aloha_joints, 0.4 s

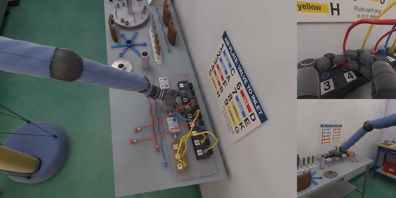R joints 12 77 -73 48 -15 -58 -101, 246 -1311 75, -15 -98 -15, -98 17 -7, 1, tips 0 -15 159, 15 5 160, -15 12 160. Torso joints 899. Base. Camera -252 -1130 1041, 46 7 -88, 13 -99 -1
[0.214, 1.336, -1.278, 0.846, -0.258, -1.004, -1.769, 0.01, 0.000, -0.015, 0.159, 0.015, 0.005, 0.160, -0.015, 0.012, 0.160, 0.899, 0.000, 0.000, 0.000]

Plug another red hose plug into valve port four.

[0.207, 1.357, -1.278, 0.890, -0.263, -1.047, -1.754, 0.00, 0.000, -0.004, 0.153, 0.015, -0.004, 0.155, -0.015, 0.003, 0.155, 0.900, 0.000, 0.000, 0.000]
